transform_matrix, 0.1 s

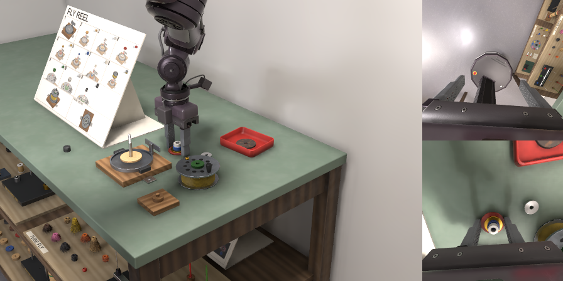R 388 -540 14, -1 0 -100, -96 -29 1, 46. L 272 141 191, 0 0 -100, 42 -91 0, 110. Base. Camera -707 -124 623, 81 -37 -45, -43 -90 -2
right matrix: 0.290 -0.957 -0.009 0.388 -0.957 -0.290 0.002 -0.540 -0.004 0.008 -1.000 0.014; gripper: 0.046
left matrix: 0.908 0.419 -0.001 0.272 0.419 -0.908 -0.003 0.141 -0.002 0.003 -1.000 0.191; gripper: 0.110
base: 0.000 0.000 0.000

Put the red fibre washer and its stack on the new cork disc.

right matrix: 0.290 -0.957 -0.009 0.389 -0.957 -0.290 0.002 -0.540 -0.004 0.008 -1.000 0.020; gripper: 0.030
left matrix: 0.908 0.419 -0.001 0.272 0.419 -0.908 -0.004 0.142 -0.002 0.003 -1.000 0.191
